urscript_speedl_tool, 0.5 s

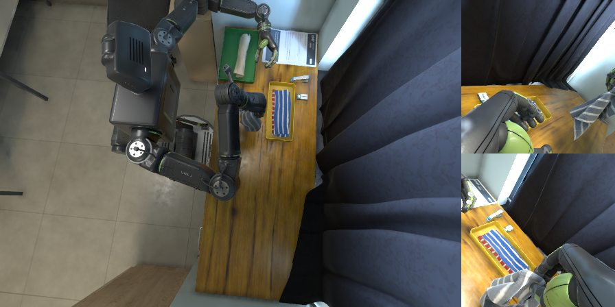R 87 861 358, 0 100 0, 98 0 20, 0, tips 17 45 122, 21 58 126, 4 56 125, -13 51 122, -28 54 110. L 144 969 629, -45 35 -82, -87 0 49, 34, tips 15 -22 124, 21 -71 125, 4 -72 125, -13 -72 122, -28 -74 109. Base. Camera 1922, 0 98 20, 100 0 0

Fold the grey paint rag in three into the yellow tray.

speedl(in_tool([0.111, 0.029, 0.000, 0.00, 0.00, -0.13]), a=5) # right
rq_move(255) # right
set_thumb([0.000, 0.000, 0.000]) # right
set_index([0.000, 0.000, 0.000]) # right
set_middle([0.000, 0.000, 0.000]) # right
set_ring([0.000, 0.000, 0.000]) # right
set_little([0.000, 0.000, 0.000]) # right
speedl(in_tool([0.000, 0.000, 0.000, 0.00, 0.00, 0.00]), a=5) # left
rq_move(164) # left
set_thumb([0.000, 0.000, 0.000]) # left
set_index([0.000, 0.000, 0.000]) # left
set_middle([0.000, 0.000, 0.000]) # left
set_ring([0.000, 0.000, 0.000]) # left
set_little([0.000, 0.000, 0.000]) # left
set_base([0.000, 0.000, 0.000])
